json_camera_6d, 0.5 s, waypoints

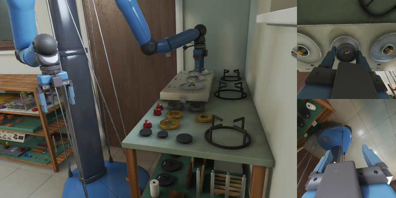R -342 22 799, 7 94 32, -73 27 -63, 94. L 312 -184 1285, 6 94 32, -51 31 -80, 63. Base. Camera 384, -7 -94 -32
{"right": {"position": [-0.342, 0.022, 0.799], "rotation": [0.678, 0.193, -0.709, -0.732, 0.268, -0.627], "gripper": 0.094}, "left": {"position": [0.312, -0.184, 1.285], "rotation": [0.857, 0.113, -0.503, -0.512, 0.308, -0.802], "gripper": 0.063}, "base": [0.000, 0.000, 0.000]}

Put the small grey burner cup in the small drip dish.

{"right": {"position": [-0.342, 0.022, 0.799], "rotation": [0.678, 0.193, -0.709, -0.732, 0.267, -0.627], "gripper": 0.094}, "left": {"position": [0.310, -0.178, 1.290], "rotation": [0.857, 0.112, -0.503, -0.511, 0.311, -0.801], "gripper": 0.053}, "base": [0.000, 0.000, 0.000]}
